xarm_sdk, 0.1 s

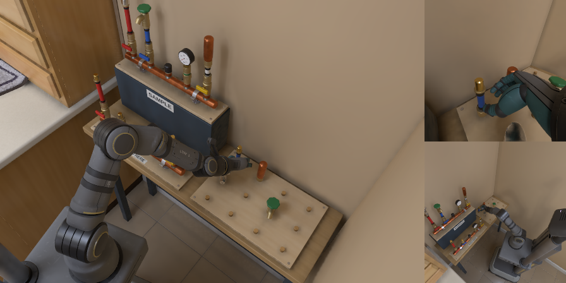R 561 -251 70, 65 17 -74, 26 -97 0, 28, tips 13 19 105, 18 59 106, 3 60 105. Base. Camera -172 -410 1105, 58 21 -78, 38 -92 4
arm.set_servo_cartesian([561.4, -251.2, 69.7, -179.9, -42.1, 15.0])
arm.set_gripper_position(294)
arm.move_thumb(12.7, 19.0, 104.8)
arm.move_index(17.6, 59.3, 105.6)
arm.move_middle(3.1, 59.7, 105.1)
base.move(0.0, 0.0, 0.0)

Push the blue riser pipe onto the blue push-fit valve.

arm.set_servo_cartesian([578.5, -244.8, 51.4, -180.0, -42.1, 15.0])
arm.set_gripper_position(178)
arm.move_thumb(12.7, 26.0, 104.8)
arm.move_index(17.6, 53.3, 105.6)
arm.move_middle(3.1, 54.7, 105.1)
